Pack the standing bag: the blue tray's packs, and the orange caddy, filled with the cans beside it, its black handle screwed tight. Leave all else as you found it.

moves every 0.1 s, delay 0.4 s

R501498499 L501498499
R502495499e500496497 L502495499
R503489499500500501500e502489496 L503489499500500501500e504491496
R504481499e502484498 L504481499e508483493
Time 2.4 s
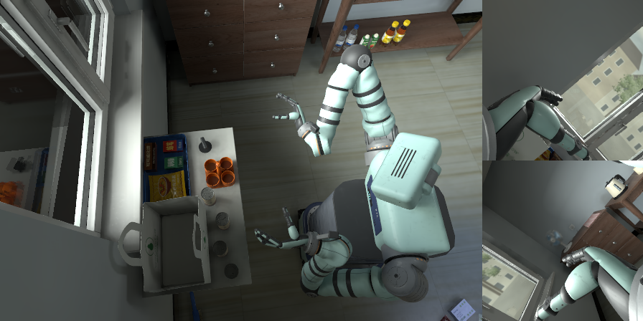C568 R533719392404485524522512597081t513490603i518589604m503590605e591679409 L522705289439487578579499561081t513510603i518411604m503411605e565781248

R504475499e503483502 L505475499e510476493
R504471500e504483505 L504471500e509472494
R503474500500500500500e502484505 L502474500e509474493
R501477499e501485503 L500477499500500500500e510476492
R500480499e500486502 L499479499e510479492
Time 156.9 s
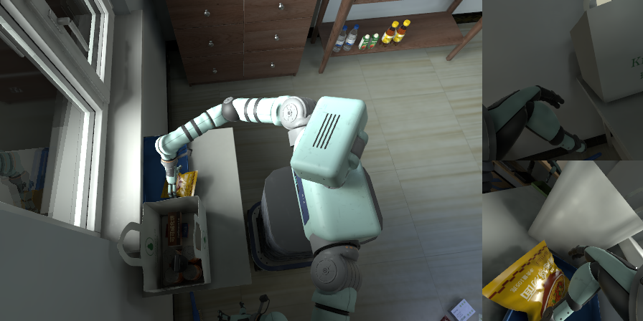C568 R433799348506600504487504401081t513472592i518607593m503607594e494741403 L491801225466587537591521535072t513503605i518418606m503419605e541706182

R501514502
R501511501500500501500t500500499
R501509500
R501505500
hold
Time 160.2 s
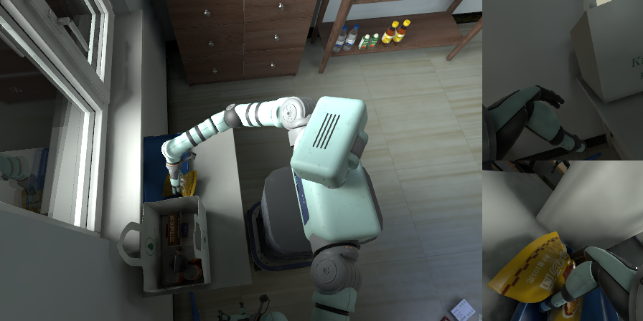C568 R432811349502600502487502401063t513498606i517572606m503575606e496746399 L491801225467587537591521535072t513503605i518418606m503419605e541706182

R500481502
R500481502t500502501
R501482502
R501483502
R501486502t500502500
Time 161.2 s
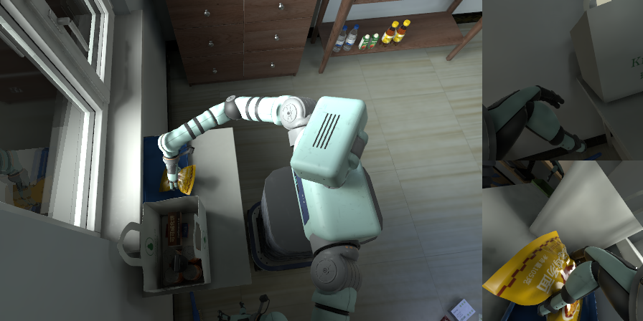C568 R432797351502600502486503401067t513495605i517572605m503575606e496741406 L491801226466587537591521535072t513503605i518418606m503419605e541706182

R501489500
R500479501
R500469503
R500463507
R499460514
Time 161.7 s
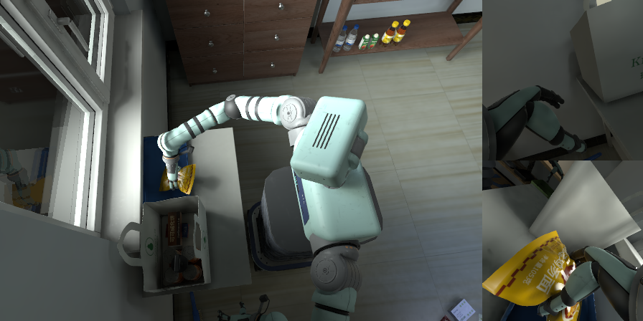C568 R432796351502600502486502401067t513494604i517572605m504575606e495741407 L491801226467587537592521535072t513503605i518418606m503419605e541706182

R498460519
R497462524
R497464528
R498466529
R499468528
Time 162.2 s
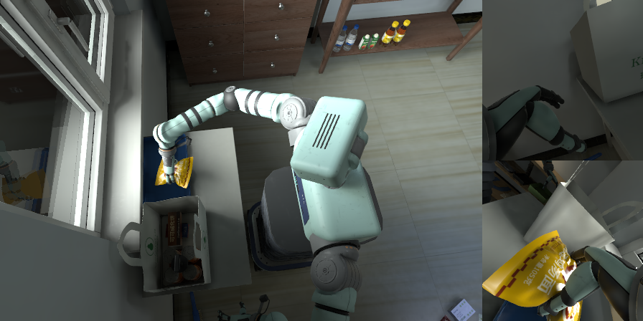C568 R432778355502600502486502401067t513494604i517572605m504575606e494731415 L491801225466587537591521535072t513503605i518418606m503419605e541706182

R500470518
R502473505
R504478487
R505482471500499500500
R506486462502497500500
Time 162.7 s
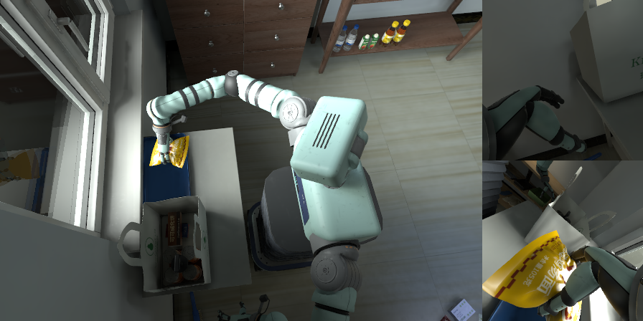C568 R430760369502600502486502401067t513494604i517572605m504575606e495721422 L491801226466587537591521535072t513503605i518418606m503419605e541706182

R507488458504495500500
R507489456504494500500
R506490456504494500500
R506491457504494500500
R506492457504494501500
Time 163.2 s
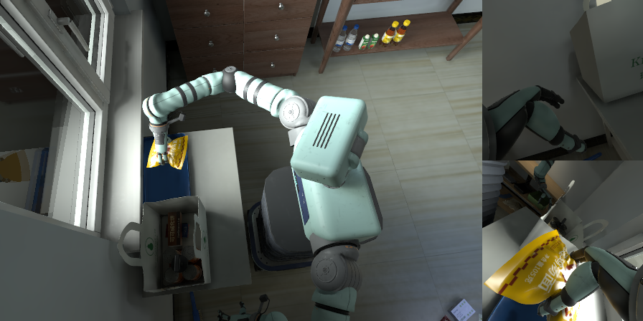C568 R432751357502600505490505401067t513494604i517572605m504575606e489717417 L491801226467587537591521535072t513503605i518418606m503419605e541706182

R506492456503495501500
R506492457503495500500
R506492457504495500500
R505492457504495501500
R505492457503494501500
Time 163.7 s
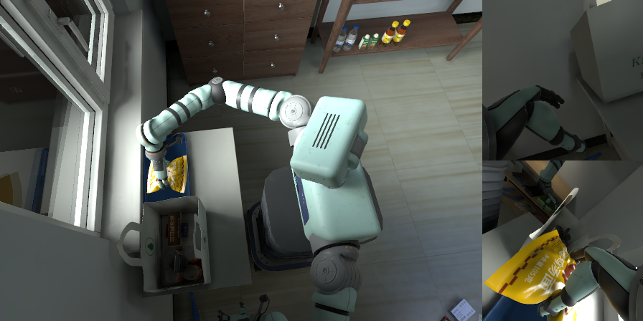C568 R435747333500599513501513401067t513494604i517572605m504575606e479714401 L491801226467587537591521535072t513503605i518418606m503419605e541706182

R506493458503494501500
R505494464503496501500
R504495472502497501500
R503502485501498500500
R502507496
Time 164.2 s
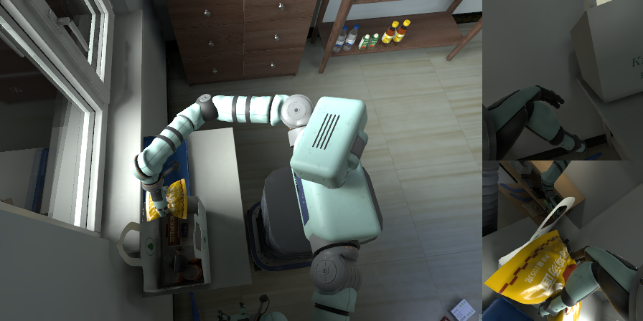C568 R437743308499598521511521403067t513494604i517572605m504575606e472709379 L491801225467587537591521535072t513503605i518418606m503419605e541706182

R501506501
R501501502499500501500
R501498502
hold
hold
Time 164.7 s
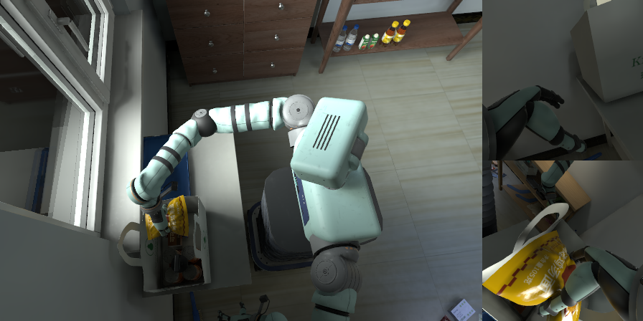C568 R438745298498597524515524404067t513494604i517572605m504575606e472708370 L491801225467587537591521535072t513503605i518418606m503419605e541706182

hold
hold
R501499502
hold
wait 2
R501509501
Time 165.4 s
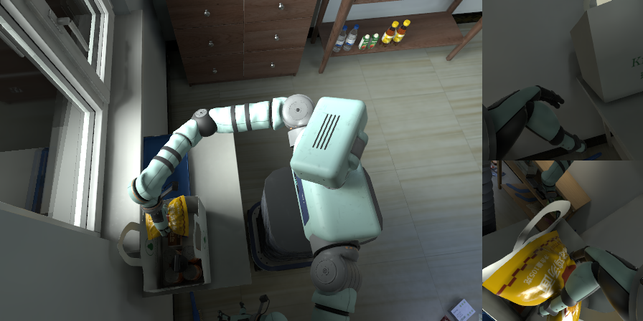C568 R438745298497597523515523404067t513494604i517572605m504575606e472709371 L491801225467587537591521535072t513503605i518418606m503419605e541706182

R501521501
R501530501501500500500
R500535501
R500537501
R500537501
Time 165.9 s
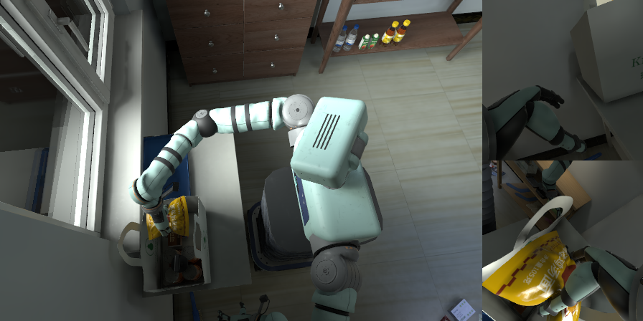C568 R438750298497597523515523404067t513494604i517572605m504575606e472711371 L491801225466587537591521535072t513503605i518418606m503419605e541706182

R499535501
R498533501
R498531501
R498529501
R499522501
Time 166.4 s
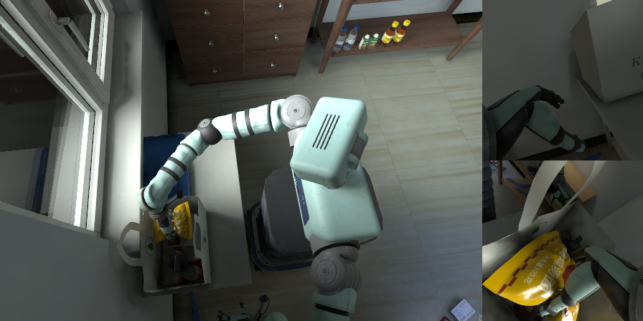C568 R437771298498597524515524404067t513494604i517572605m504575606e475722368 L491801225467587537592521535072t513503605i518418606m503419605e541706182

R500515500
R500511501
R501509501
R501504501
R501500501
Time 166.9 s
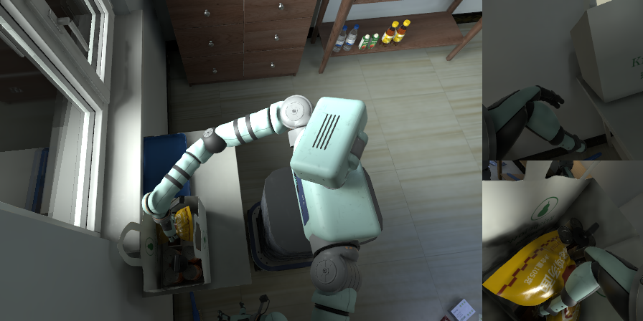C568 R436786298498597524515524404067t513494604i517572605m504575606e479729364 L491801225467587537591521535072t513503605i518418606m503419605e541706182

hold
hold
hold
hold
Rt500501501i501500500
Rt500496499i501508499m500507499
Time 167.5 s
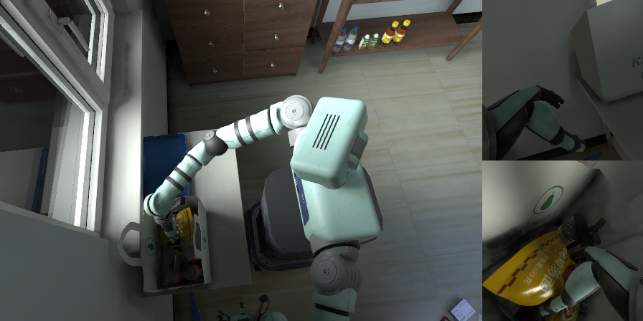C568 R436789298497597524515524404067t513494604i517572605m504575606e479730363 L491801225467587537591521535072t513503605i518418606m503419605e541706182

Rt500489495i500521495m500519495
Rt500485493i500526492m500523494
Rt500487493i500521492m500518494
Rt498493495i500511495m500511495
Rm500505498
Rt500499499m500502499
hold
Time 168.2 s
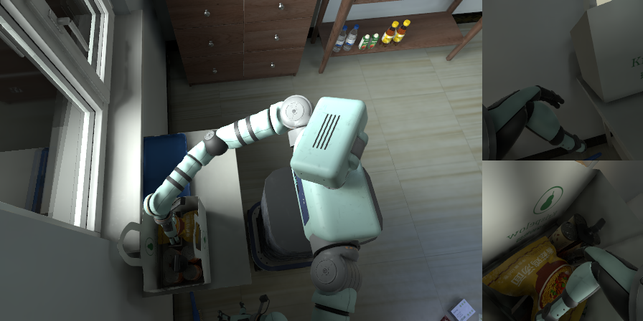C568 R436789298497597524515524404081t513480599i518598599m504597600e479730363 L491801225466587537591521535072t513503605i518418606m503419605e541706182

hold
R501499501
hold
hold
hold
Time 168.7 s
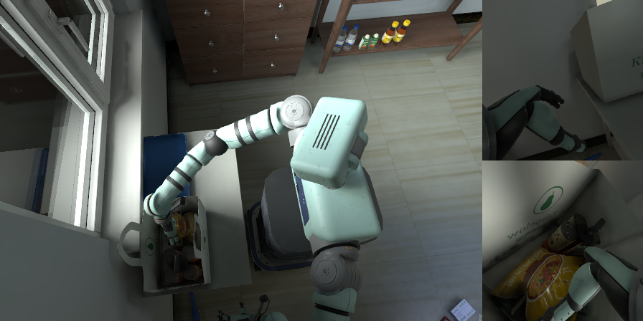C568 R436789298497597524515524404081t513478596i518601597m503601598e479730363 L491801225467587537592521535072t513503605i518418606m503419605e541706182

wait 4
R501497501
R501496501
R501494501
R501489502
R501485502
R502480501
R501473501
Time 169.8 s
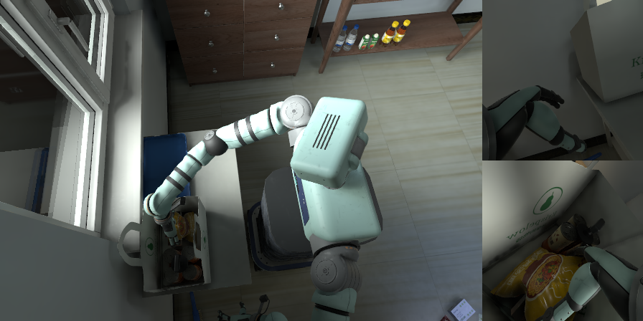C568 R436788298497597524515524404081t513477596i518601597m503601598e479730363 L491801225466587537591521535072t513503605i518418606m503419605e541706182

R501465501
R502459501
R501457502
R501459504499503499500
R503468511495509498500
